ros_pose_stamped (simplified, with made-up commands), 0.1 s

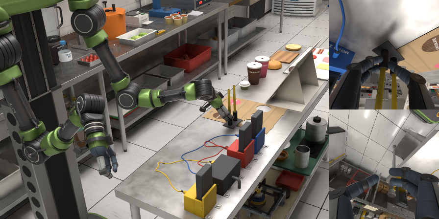R 539 -219 221, 31 0 -95, -55 82 -18, 20, tips 0 -19 129, 12 18 131, -12 18 131. L 578 537 72, 43 36 -83, -63 77 0, 11, tips 0 15 145, 12 -11 146, -12 -15 147. Base. Camera 1276 -904 965, -53 71 -47, 82 56 -7
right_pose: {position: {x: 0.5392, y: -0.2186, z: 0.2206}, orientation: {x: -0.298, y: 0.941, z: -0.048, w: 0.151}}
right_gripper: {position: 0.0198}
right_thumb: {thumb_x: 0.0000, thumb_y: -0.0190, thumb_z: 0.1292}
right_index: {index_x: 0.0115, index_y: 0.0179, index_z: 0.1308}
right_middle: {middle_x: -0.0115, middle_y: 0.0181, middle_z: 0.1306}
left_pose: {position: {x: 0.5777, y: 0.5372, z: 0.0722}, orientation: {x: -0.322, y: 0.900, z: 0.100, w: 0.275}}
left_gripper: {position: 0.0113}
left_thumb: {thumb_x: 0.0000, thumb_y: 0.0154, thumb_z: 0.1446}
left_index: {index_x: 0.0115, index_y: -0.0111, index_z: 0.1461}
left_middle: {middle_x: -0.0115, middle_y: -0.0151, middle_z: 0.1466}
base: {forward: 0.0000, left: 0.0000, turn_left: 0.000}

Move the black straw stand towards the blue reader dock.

right_pose: {position: {x: 0.5392, y: -0.2185, z: 0.2206}, orientation: {x: -0.298, y: 0.941, z: -0.048, w: 0.151}}
right_gripper: {position: 0.0201}
right_thumb: {thumb_x: 0.0000, thumb_y: -0.0188, thumb_z: 0.1290}
right_index: {index_x: 0.0115, index_y: 0.0181, index_z: 0.1310}
right_middle: {middle_x: -0.0115, middle_y: 0.0182, middle_z: 0.1305}
left_pose: {position: {x: 0.5862, y: 0.5077, z: 0.0686}, orientation: {x: -0.322, y: 0.901, z: 0.099, w: 0.275}}
left_gripper: {position: 0.0000}
left_thumb: {thumb_x: 0.0000, thumb_y: 0.0032, thumb_z: 0.1401}
left_index: {index_x: 0.0115, index_y: -0.0030, index_z: 0.1429}
left_middle: {middle_x: -0.0115, middle_y: -0.0023, middle_z: 0.1419}
base: {forward: 0.0002, left: 0.0000, turn_left: 0.000}
